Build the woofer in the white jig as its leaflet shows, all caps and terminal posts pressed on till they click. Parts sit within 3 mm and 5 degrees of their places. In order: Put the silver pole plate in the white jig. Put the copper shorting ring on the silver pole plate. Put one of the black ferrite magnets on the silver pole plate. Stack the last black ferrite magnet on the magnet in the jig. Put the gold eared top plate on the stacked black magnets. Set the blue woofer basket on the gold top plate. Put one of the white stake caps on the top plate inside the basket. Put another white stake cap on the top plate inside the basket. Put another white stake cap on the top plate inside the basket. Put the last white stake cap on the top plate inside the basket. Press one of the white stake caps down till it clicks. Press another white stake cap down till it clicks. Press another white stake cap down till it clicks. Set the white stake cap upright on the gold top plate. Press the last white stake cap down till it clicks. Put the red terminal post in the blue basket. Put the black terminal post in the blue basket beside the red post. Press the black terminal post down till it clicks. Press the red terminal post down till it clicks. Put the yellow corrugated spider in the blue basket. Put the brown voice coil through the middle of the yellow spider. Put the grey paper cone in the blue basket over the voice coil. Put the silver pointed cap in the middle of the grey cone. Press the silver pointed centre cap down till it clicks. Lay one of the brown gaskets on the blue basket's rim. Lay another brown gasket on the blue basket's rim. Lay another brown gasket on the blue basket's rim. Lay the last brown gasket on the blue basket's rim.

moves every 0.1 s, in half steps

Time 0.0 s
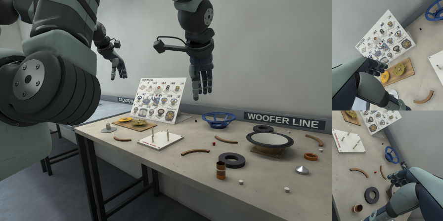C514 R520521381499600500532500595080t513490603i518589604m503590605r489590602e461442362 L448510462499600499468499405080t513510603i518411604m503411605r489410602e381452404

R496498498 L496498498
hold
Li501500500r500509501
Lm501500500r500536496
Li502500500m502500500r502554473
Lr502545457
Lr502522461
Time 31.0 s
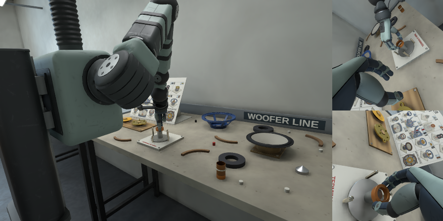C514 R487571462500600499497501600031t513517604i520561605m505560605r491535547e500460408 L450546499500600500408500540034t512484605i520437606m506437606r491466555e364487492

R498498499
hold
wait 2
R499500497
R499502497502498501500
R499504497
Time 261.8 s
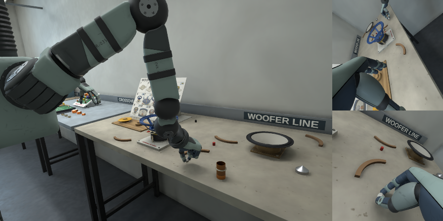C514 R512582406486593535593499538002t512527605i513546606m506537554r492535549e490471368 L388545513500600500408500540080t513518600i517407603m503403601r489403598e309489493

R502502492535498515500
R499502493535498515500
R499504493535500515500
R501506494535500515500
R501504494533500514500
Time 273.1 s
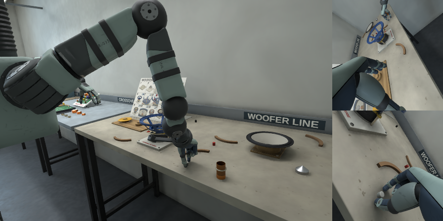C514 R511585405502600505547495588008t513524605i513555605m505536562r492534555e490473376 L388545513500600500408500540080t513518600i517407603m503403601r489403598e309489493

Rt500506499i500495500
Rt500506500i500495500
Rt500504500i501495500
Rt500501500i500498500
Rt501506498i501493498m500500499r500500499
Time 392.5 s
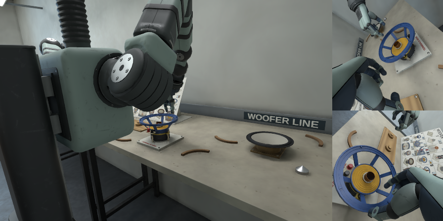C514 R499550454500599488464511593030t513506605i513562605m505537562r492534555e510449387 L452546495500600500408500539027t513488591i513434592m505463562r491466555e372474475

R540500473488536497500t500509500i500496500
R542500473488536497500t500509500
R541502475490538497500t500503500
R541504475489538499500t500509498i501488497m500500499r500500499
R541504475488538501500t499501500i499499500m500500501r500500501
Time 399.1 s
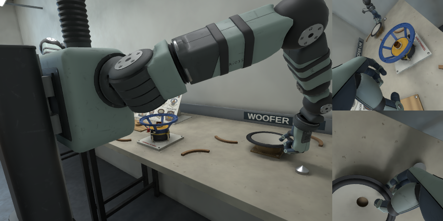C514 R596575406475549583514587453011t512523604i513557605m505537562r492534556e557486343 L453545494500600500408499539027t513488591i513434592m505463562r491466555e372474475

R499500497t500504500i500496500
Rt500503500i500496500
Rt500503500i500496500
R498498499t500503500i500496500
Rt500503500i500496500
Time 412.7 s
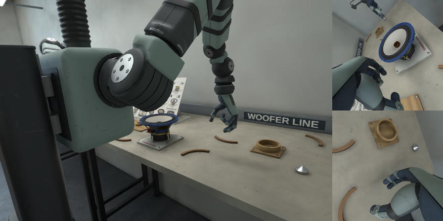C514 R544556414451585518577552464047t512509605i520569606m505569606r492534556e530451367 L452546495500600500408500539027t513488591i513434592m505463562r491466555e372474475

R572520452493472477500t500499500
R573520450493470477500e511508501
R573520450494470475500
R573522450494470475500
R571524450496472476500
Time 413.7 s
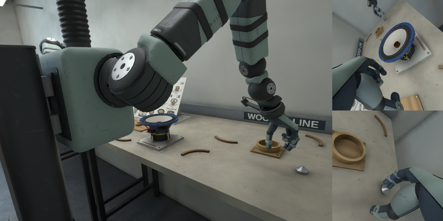C514 R584570389488599498599512511048t512509604i520570605m505570605r492534556e540458360 L452546494500600500408500539027t513488591i513434592m505463562r491466555e372474475

R563528452504474478500
R556526458504478482500
R545524466502482486500
R534524474503486488500
R519520484502492492500
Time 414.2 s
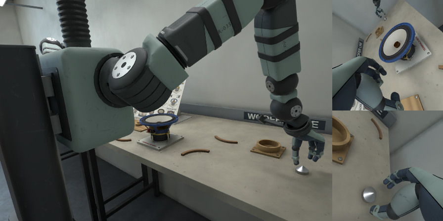C514 R597577381502600501596498528048t512509604i520570605m505570605r492534556e548466350 L453545494500600500408500539027t513488591i513434592m505463562r491466555e372474475

R508510493
hold
hold
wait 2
R498498499
R497498501
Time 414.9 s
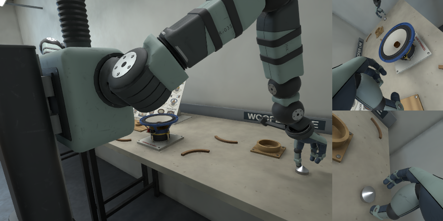C514 R598577380503600500596497528048t512509604i520570605m505570605r492534556e549467350 L453545494500600500408499539027t513488591i513434592m505463562r491466555e372474475

hold
hold
hold
R498500499
R497504501502498501500
R498508504
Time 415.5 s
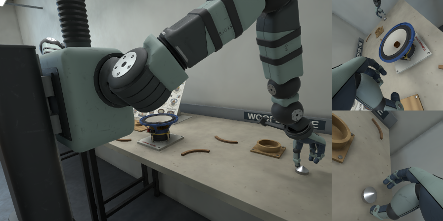C514 R597578381503600501596497529048t512509604i520570605m505570605r492534556e549468350 L453546494500600500408500539027t513488591i513434592m505463562r491466555e372474475

R500510504
R500510504501500498500
R498510504
R498508504
R498508504
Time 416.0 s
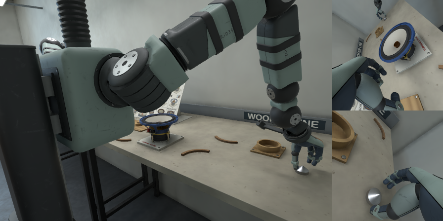C514 R597581383503600501596496529048t512509604i520570605m505570605r492534556e550470351 L453546494500600500408499539027t513488591i513434592m505463562r491466555e372474475

R499510502
R499510502
R500510500
R498510499
R499510497
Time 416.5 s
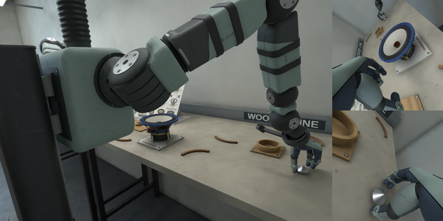C514 R597584383503600501596496529048t512509604i520570605m505570605r492534556e551472353 L453546494500600500408499539027t513488591i513434592m505463562r491466555e372474475

R499508497
R498508499
R498506499
R498506499
R499498497
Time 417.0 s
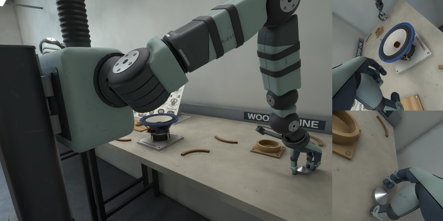C514 R597585383503600501596496529048t512509604i520570605m505570605r492534556e552474353 L452545494500600500408500539027t513488591i513434592m505463562r491466555e372474475

hold
hold
R498500499
hold
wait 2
R496498498t500502500i500498500m500498500
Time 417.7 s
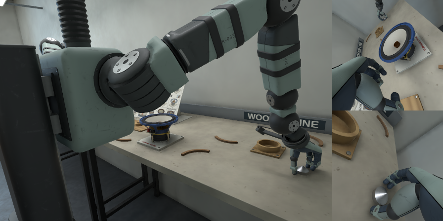C514 R597585383503600501596496529048t512509604i520569605m505570605r492534556e552474353 L453546494500600500408500539027t513488591i513434592m505463562r491466555e372474475

Rt500505500i500495500m500495500
R498498499m500495500
Rt500505500i500495500m500495500
Rt500504500i500495500m500494500
Rt500504500i500495500m500495500
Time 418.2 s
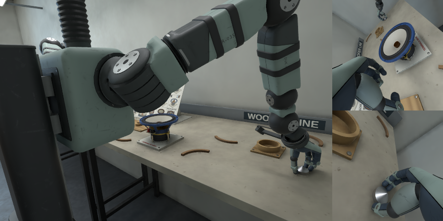C514 R597585383503600501596496529034t512515604i520562605m505562606r492534556e552474353 L453546494500600500408500539027t513488591i513434592m505463562r491466555e372474475

Rt500504500i500495500m500494500
Rt500504500i500495500m500494500
Rt500499500i500495500m500497500
Rt500503499i500499499m500499499
Rt501509498i500498499m500498498r500500498
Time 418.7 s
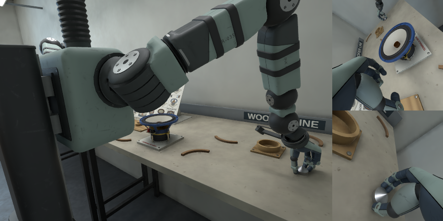C514 R597585383503600501596496529030t512515604i520558605m505558605r492534556e552474353 L453546494500600500408500539027t513488591i513434592m505463562r491466555e372474475

Rt501512498m500497498
R498498499t501510499i499497500m500496499r500500497
R498486499t500508499i499496499
R496470500500498500500i499495499r500500498
R482458509500494500500r500500498
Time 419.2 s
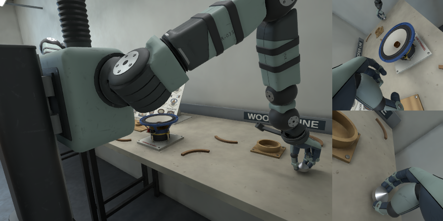C514 R596581384503600501595496530028t513518604i520559605m505559605r492534552e551471353 L453546494500600500408499539027t513488591i513434592m505463562r491466555e372474475

R467454522500488500500
R449454538500478500500r500500498
R434456550500472500500
R421458558500468500500r500500498
R417460562500466500500
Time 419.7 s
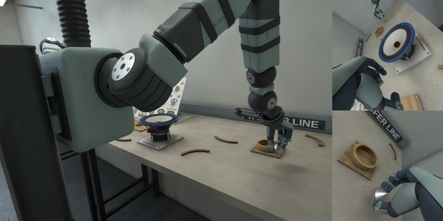C514 R580570396503600502586496550028t513518604i520559605m505559605r492534549e543460354 L453546494500600500408499539027t513488591i513434592m505463562r491466555e372474475

R414464563500466500500
R412466562500464500500r500501498
R412468564500464500500
R412470564499464502500e473478520
R412474564499464502500e474482523
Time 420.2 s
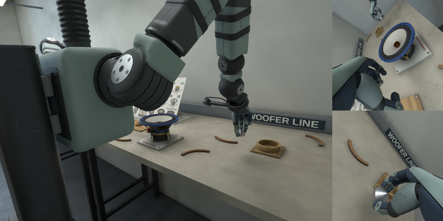C514 R557562412502600502566497575028t513518604i520559605m505559605r492535547e534452359 L452546495500600500408500539027t513488591i513434592m505463562r491466555e372474475

R412474564502464501500r500501500e471482528
R410476563502464501500
R410476563500464500500
R410478563500464500500
R410478563502462501500
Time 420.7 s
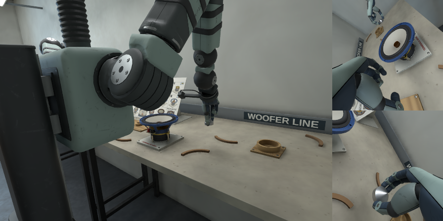C514 R534556429501600503538497593028t513518604i520559605m505559605r492536547e525448368 L452546495500600500408500539027t513488591i513434592m505463562r491466555e372474475

R410480563502462501500
R411480561500464500500
R409484561499464502500
R408484562500464500500
R408488562500462500500
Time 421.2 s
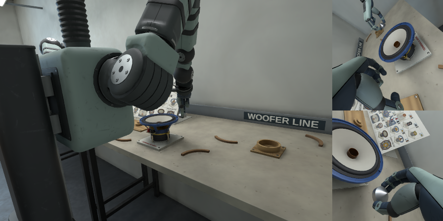C514 R510552446501600503505497600028t513518604i520559605m505559605r492536547e515446378 L452546495500600500408500539027t513488591i513434592m505463562r491466555e372474475

R407490560502462501500
R410494559501464503500
R413500556500466500500
R426512549500470500500
R442522537502476501500
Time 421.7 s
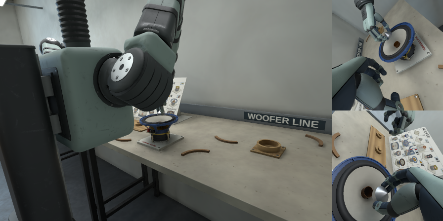C514 R488553461499600502475498597028t513518604i520559605m505559605r492536547e508451390 L452546495500600500408500539027t513488591i513434592m505463562r491466555e373473475

R468534520
R491538505500496500500
R500524496
R500508496
hold
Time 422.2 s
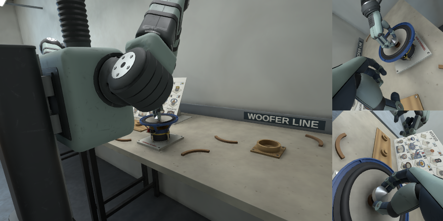C514 R485559462499600502471497596028t513518604i520559605m505559605r492536547e507456396 L452546495500600500408500539027t513488591i513434592m505463562r491466555e373473475

hold
hold
hold
R504498497
R504498495
hold
